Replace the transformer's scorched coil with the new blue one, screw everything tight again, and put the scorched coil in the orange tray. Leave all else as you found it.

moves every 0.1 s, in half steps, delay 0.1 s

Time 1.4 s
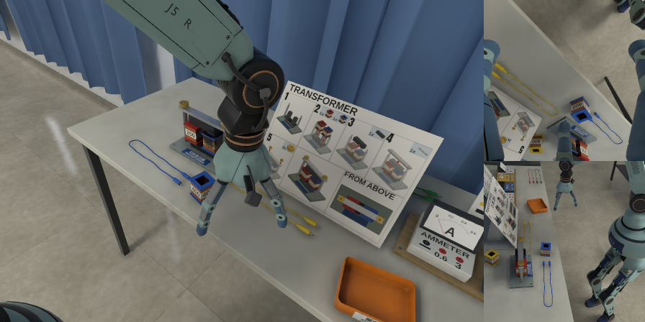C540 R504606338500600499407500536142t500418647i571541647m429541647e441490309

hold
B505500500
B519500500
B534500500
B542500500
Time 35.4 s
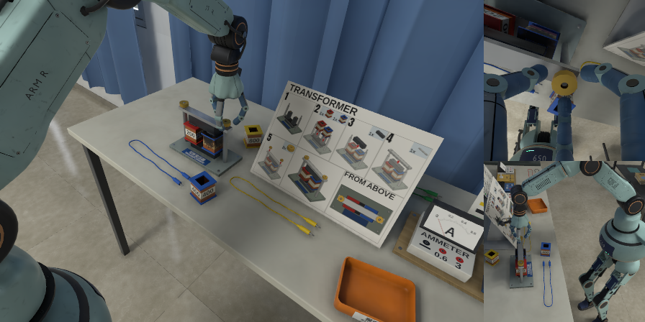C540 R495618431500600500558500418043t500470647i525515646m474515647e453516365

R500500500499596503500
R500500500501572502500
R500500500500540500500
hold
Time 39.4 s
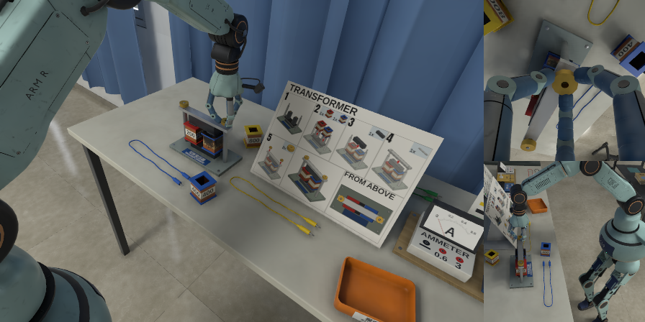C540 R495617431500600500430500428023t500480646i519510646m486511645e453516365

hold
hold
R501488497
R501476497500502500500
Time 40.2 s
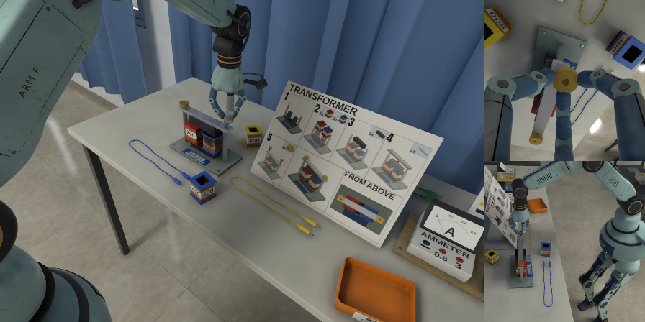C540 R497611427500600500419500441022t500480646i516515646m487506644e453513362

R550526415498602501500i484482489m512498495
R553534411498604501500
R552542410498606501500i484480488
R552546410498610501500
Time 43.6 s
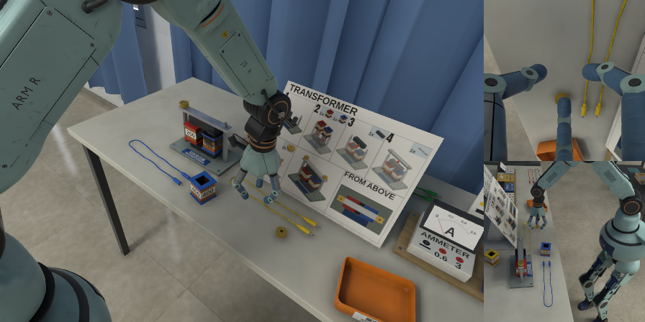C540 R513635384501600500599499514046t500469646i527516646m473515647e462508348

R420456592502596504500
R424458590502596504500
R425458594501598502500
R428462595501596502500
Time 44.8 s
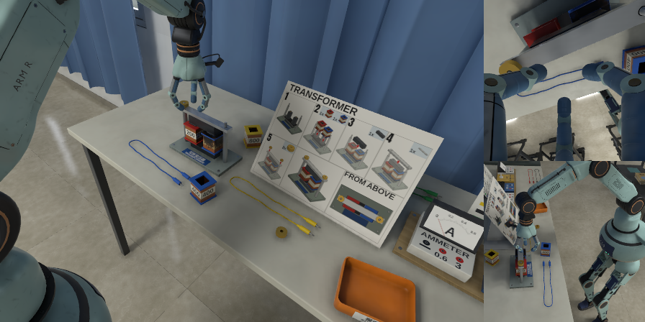C540 R467611445500600499495499400045t500469646i527515646m473515647e440515369

R471498558
R486502532502500499500
hold
hold
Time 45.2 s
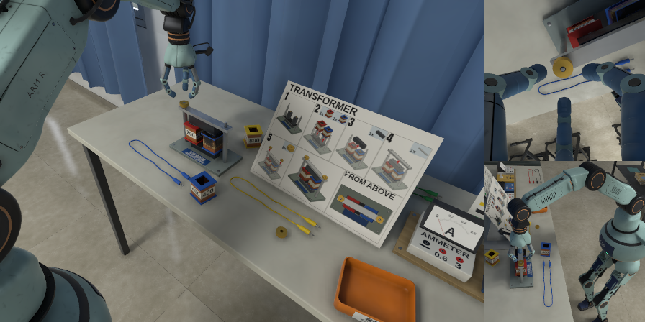C540 R461610459500600499494499400045t500469646i527515646m473515647e438525377

hold
R502522499
R501544502
R501546502
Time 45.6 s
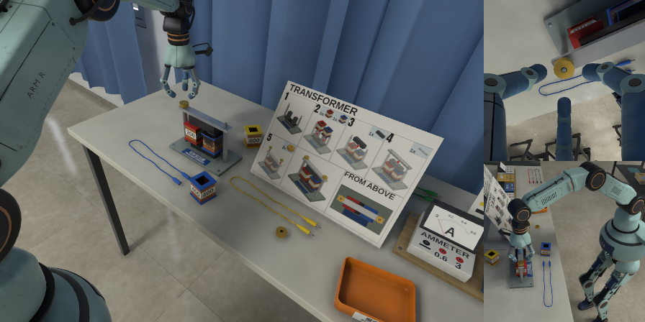C540 R461611458500600500494500400045t500469646i527515646m473515647e438525377

R500536500
R499520498
R500506500
hold
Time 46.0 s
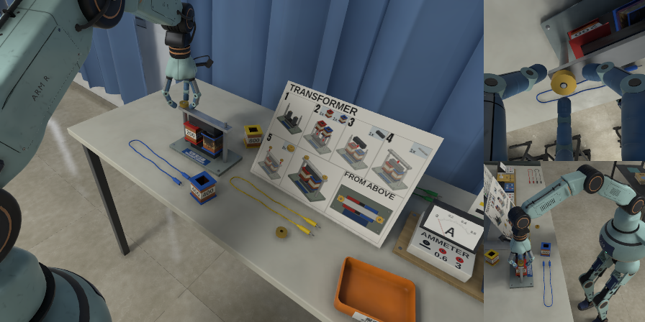C540 R461619459500600500494500400045t500469646i527515646m473515647e438527379

hold
R500500500500496500500t500505500i495497500m505497500
R500500500500494500500t500511500i490494500m511494500
R500500500500494500500t500511500i490494500
R500500500500492500500t500502499i496498499m504498498
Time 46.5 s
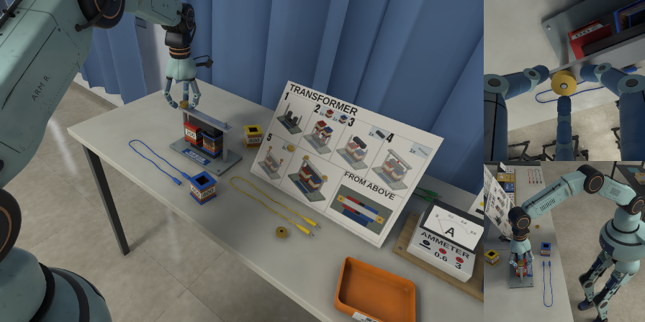C540 R461619459500600500497500400036t500474646i523513647m478513647e438528379

R500500500500484500500t500508496i490494495m511494494
R500500500500474500500t500515493i482490490m519489489
R500498500500448500500t500513495i485491492m516491492
R500498500500420500500
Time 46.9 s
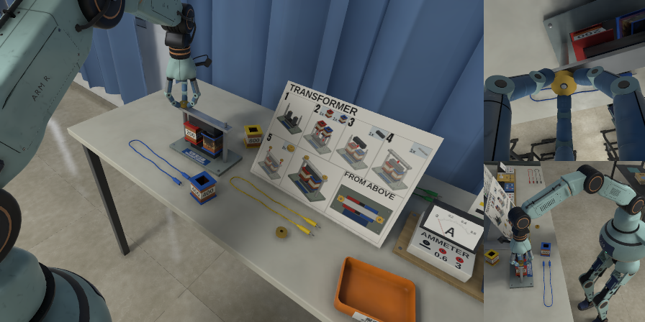C540 R461619459500600500509500400024t500480645i517510645m483509645e438528379

R500498500502400499500i487491493
R500498500502392499500t500513494i485490491m518491490
R500498500500388500500t500515493i482488490m520489489
R500498500500388500500t500517492i480487488m522488487
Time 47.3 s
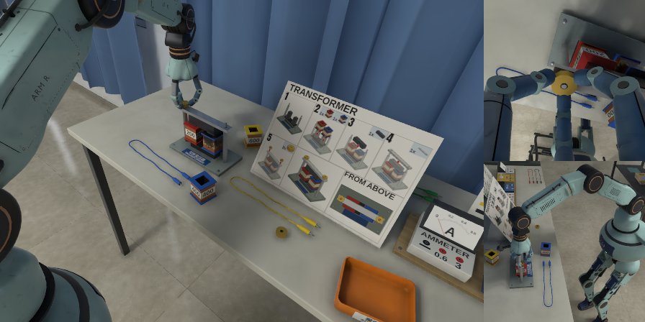C540 R461619459500600500578500437023t500480645i517510645m483509645e438528379

R500498500502388499500
R500498500502386499500
R500498500499386498500i481487488
R500498500499386498500
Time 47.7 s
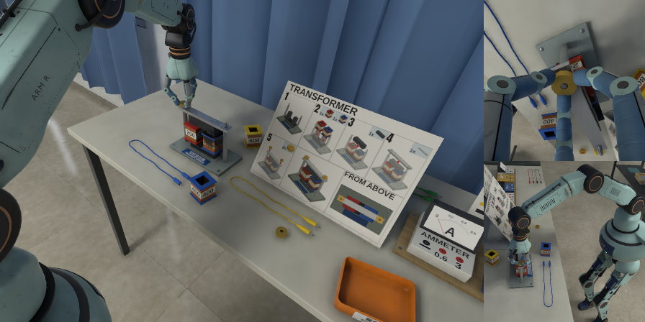C540 R461619459500600500600500507023t500480645i517510645m483509645e438527379

R500498500500388500500
R499498498500388500500
R499498498502386499500
R500498500502386499500
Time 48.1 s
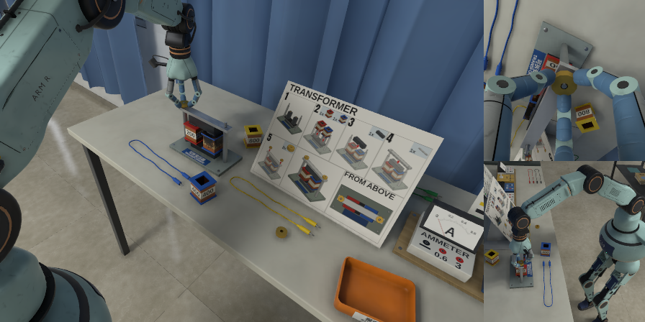C540 R461619459500600500561500579023t500480645i517510645m483509645e438528379

R500498500500386500500
R500498500500386500500
R500498500500386500500
R499498498501386497500
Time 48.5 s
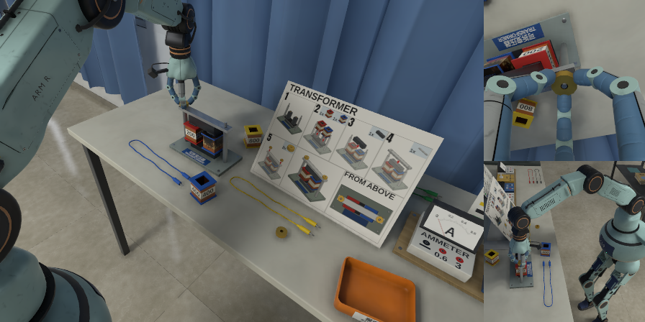C540 R461619459500600500481500598023t500480645i517510645m483509645e438528379

R499498498502388499500
R500498500500386500500
R502498499500386500500
R500498500502388499500
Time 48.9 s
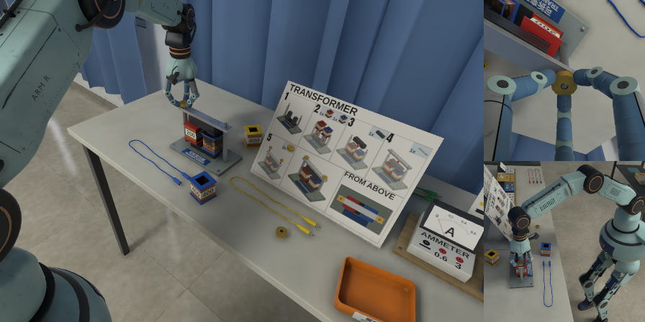C540 R461619459500600500413500549023t500480645i517510645m483509645e438528379

R500498500502386499500i481486488
R500498500501386497500
R500498500501386497500
R502498499500390500500
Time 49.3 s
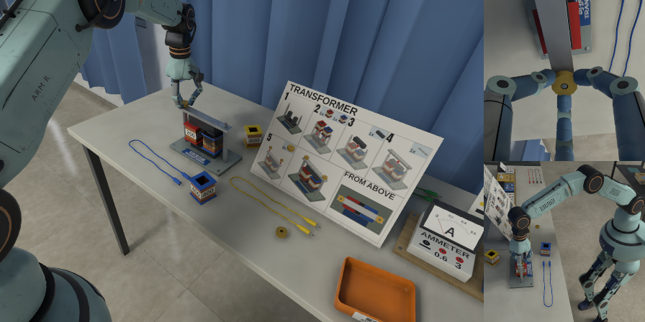C540 R461619459500600500410500457023t500480645i517510645m483510645e438527379

R502498499500408500500
R500498500500430500500
R500498500500460500500
Rt500514493i484488490m519490490
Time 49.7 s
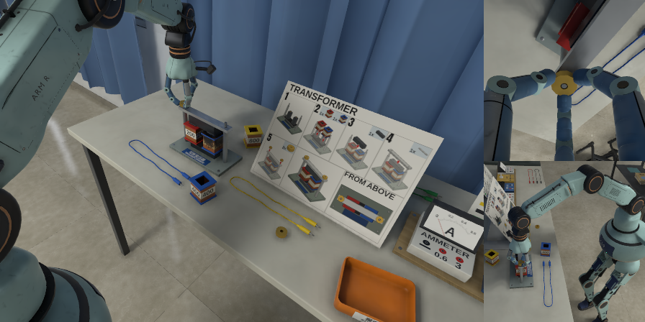C540 R461619459500600500451500413023t500480645i517510645m483510645e438528379

Rt500511495i488490493m515492493
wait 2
Rm515492492
R502498499500502500500t500506498i493495497m508496497
R502498499500508500500t500501500i499500500m500499500
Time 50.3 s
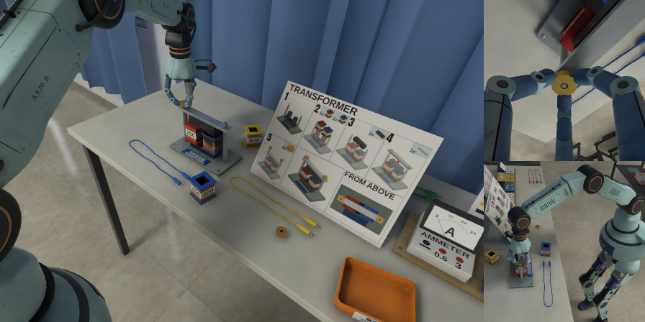C540 R461619459500600500453500412024t500480646i517510645m483510646e438528379

R500500500500532500500t500498500i502501500m498501500
R500500500500564500500t500496500i503502500m497502500
R500500500500588500500t500493500i506503500m493504500
R500500500500606500500t500492500i506504500m493504500
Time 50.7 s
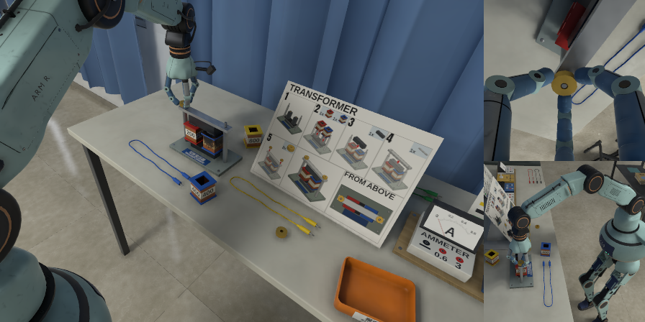C540 R461619459500600500432500426029t500477646i519511646m481512647e438528379

R500500500498616501500t500495500m495502500
R500500500498618501500m498501500
R500500500500618500500
R500500500500616500500
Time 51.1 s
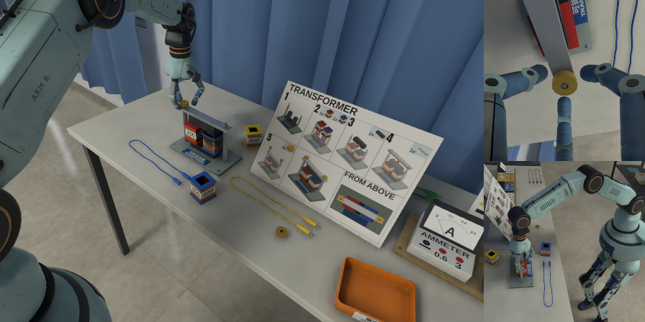C540 R461619459500600500400500501043t500470646i525515646m474515647e438528379

R500500500501618502500i500500501
R500500500501618502500
R500500500498618501500
R499500498498618501500
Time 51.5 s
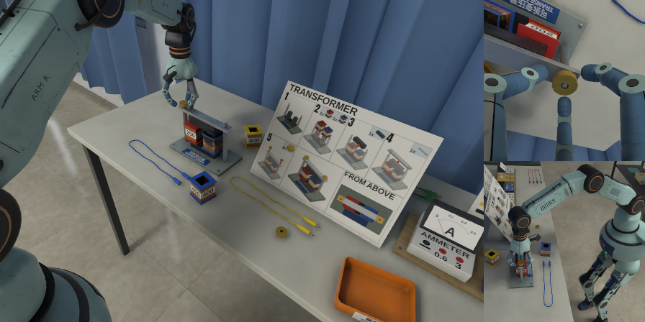C540 R461619459500600501438500578043t500470646i526515647m474515647e438527379

R500500500501618502500
R500500500501620502500
R500500500498618501500
R500500500498618501500
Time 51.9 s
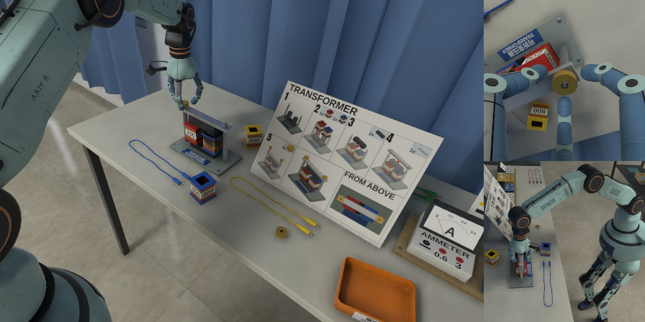C540 R461619459500600500522500598043t500470646i525515647m474515647e438527379

R500500500500618500500
R500500500500618500500
R500500500501618502500
R500500500501618502500
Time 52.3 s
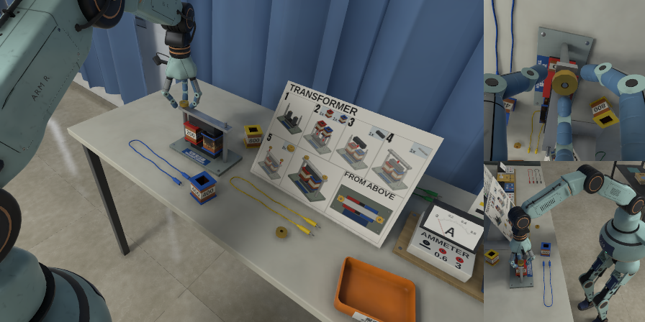C540 R461619458500600500590500544043t500470646i525515647m474515647e438528379

R500500500500618500500
R500500500498618501500
R500500500498618501500
R500500500500620500500
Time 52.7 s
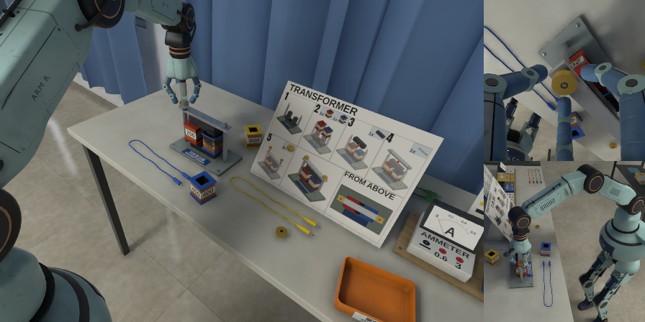C540 R461619458500600500591500458043t500470646i525515647m474515647e438528379

R500500500500606500500
R500500500500586500500
R500500500500558500500
R500500500500526500500
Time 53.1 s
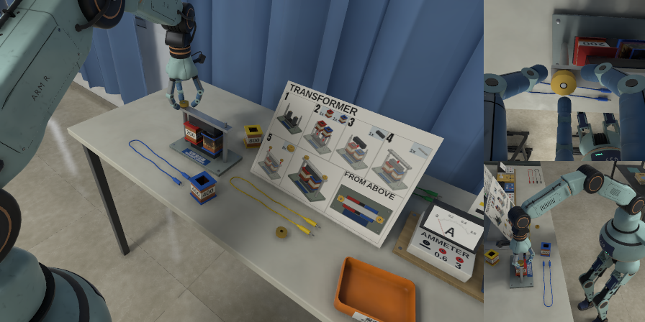C540 R461619458500600500535500406043t500470646i525515647m474515647e438527379

hold
hold
R500500500500496500500t500505501i494496500m505497500
R498498501500490500500t500511501i490494500m510494500
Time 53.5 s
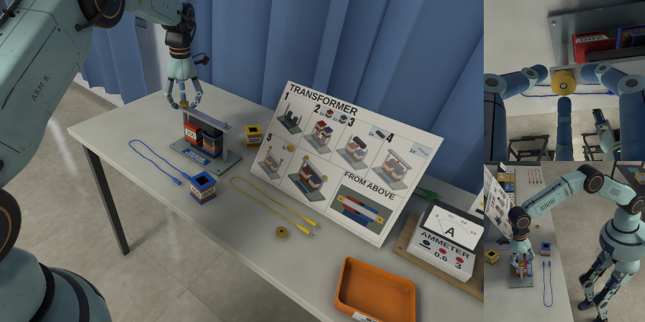C540 R461619458500600500524500403043t500470646i525515647m474515647e438527379

R498498501500484500500t500511500i495497499
R500500500500476500500t500506500i495497500m505497500
R500500500500452500500t500504498i494496497m503498498
R502500499500424500500t500508496i488492495m510495495
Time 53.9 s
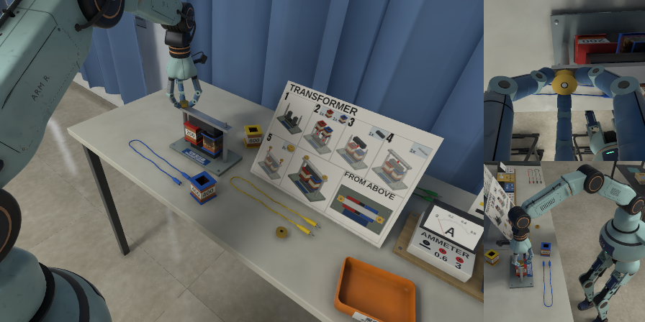C540 R460619459500600500535500406027t500479648i519512647m482510647e438527379

R500500500502402499500t500513494i484490491m515492492
R500500500502388499500m515493492
R500498500500384500500t500514493i484489490m517492491
R500498500500384500500t500515493i482487489m519491490
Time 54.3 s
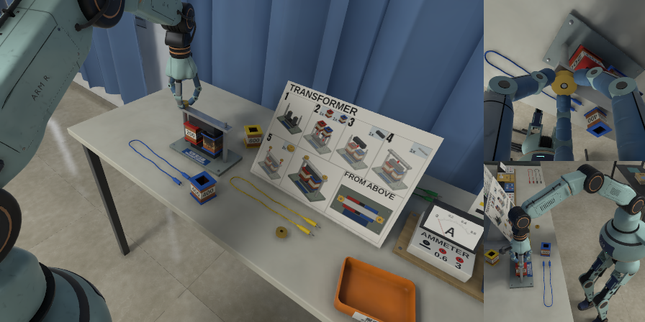C540 R461619459500600500587500451024t500480647i517511646m482509646e438527379

R500498500502382499500t500516492i481487488m519491489
R499498498502382499500m520491489
R500498500499382498500
R500498500499384498500
